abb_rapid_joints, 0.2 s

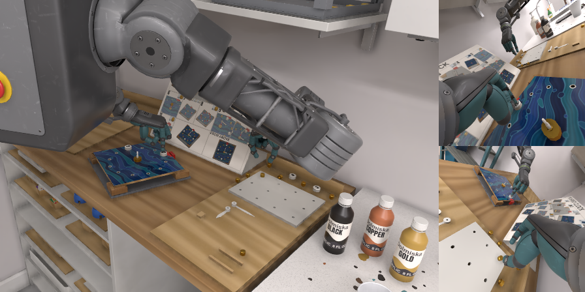R joints 15 57 -22 86 92 -64 -76, 507 -395 996, 13 -3 -99, 31 95 1, 19, tips 15 21 124, 16 66 124, 7 43 73, -10 40 65. L joints 54 21 -84 71 109 -28 -62, 533 -71 959, 7 -32 -94, -19 93 -33, 0, tips 21 -44 80, 17 -48 125, 7 -44 74, -10 -40 66. Torso joints 621. Base. Camera -503 -438 1522, 88 15 -45, 20 -98 6
T_ROB_R: MoveAbsJ [14.8,57.0,-21.7,85.7,92.3,-63.8,-76.4], vmax, fine, tool0;
T_ROB_R: g_MoveTo 18.7;
T_ROB_R: Set_thumb [15.5,20.8,123.9];
T_ROB_R: Set_index [15.6,65.8,124.5];
T_ROB_R: Set_middle [6.6,43.2,72.5];
T_ROB_R: Set_ring [-9.6,40.5,64.8];
T_ROB_L: MoveAbsJ [53.5,21.5,-84.1,71.2,109.3,-27.7,-61.5], vmax, fine, tool0;
T_ROB_L: g_MoveTo 0.0;
T_ROB_L: Set_thumb [21.0,-44.2,80.1];
T_ROB_L: Set_index [17.1,-48.0,124.6];
T_ROB_L: Set_middle [6.6,-43.8,74.5];
T_ROB_L: Set_ring [-9.7,-40.3,66.2];
Set_torso [621.5];
Set_base [0.0,0.0,0.0];

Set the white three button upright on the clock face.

T_ROB_R: MoveAbsJ [15.6,58.5,-20.6,77.5,97.5,-67.6,-89.0], vmax, fine, tool0;
T_ROB_R: g_MoveTo 14.4;
T_ROB_R: Set_thumb [15.0,24.7,124.0];
T_ROB_R: Set_index [15.1,67.4,124.7];
T_ROB_L: MoveAbsJ [53.5,21.4,-84.2,71.2,109.3,-27.7,-61.5], vmax, fine, tool0;
T_ROB_L: Set_thumb [20.9,-44.3,80.0];
T_ROB_L: Set_index [16.8,-48.0,124.9];
T_ROB_L: Set_middle [6.7,-43.8,74.4];
T_ROB_L: Set_ring [-9.9,-39.8,67.0];
